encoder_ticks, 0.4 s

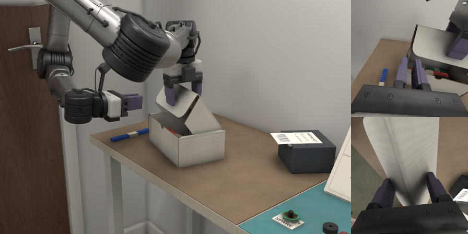R joints 54 13 -87 99 52 -89 -36, 400 38 160, 4 2 -100, 86 51 5, 67. L joints -15 3 -57 97 -96 -98 94, 261 67 136, 75 65 -8, 65 -76 -1, 13. Torso joints 492. Base. Camera 497 -1054 480, -10 94 -32, 99 11 0
2657,2197,1060,3176,2639,1040,1642,67,1879,2084,1399,3150,960,937,3117,13,492,0,0,2048

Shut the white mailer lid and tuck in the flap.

2614,2243,1024,3241,2471,1132,1693,67,1880,2084,1399,3149,960,938,3118,13,492,0,0,2048
